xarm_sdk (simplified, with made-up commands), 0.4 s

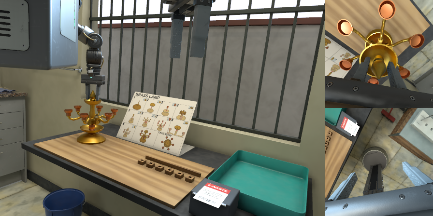R 350 -164 466, 0 0 -100, 0 -100 0, 110. L 154 680 243, 0 0 -100, -95 32 0, 42. Camera 215 -570 437, 24 95 -18, 97 -23 8
right.set_servo_cartesian([350.5, -164.1, 466.0, -179.9, -0.1, 0.0])
right.set_gripper_position(850)
left.set_servo_cartesian([154.1, 680.3, 242.6, -180.0, 0.3, -108.9])
left.set_gripper_position(326)

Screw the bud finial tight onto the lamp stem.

right.set_servo_cartesian([350.5, -164.1, 466.0, -179.9, -0.1, -0.1])
left.set_servo_cartesian([154.2, 680.6, 243.1, -180.0, 0.3, -108.9])
left.set_gripper_position(0)
